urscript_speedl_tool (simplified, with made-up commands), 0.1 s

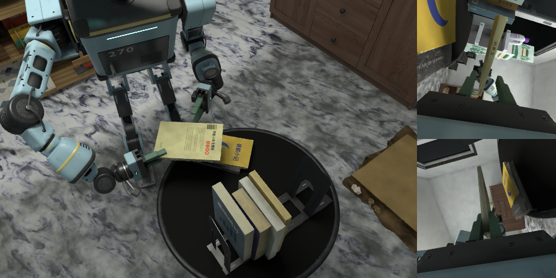R -183 961 664, 89 0 46, 1 100 -1, 13. L -80 963 831, -34 -1 -94, 1 -100 1, 43. Base. Camera 1100, -2 80 60, 100 3 0

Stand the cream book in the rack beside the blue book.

right: speedl(in_tool([0.000, 0.000, 0.000, 0.00, 0.00, 0.00]), a=5)
right: rq_move(254)
left: speedl(in_tool([0.013, 0.009, 0.093, 0.00, 0.00, 0.00]), a=5)
left: rq_move(155)
set_base([0.000, 0.000, 0.00])
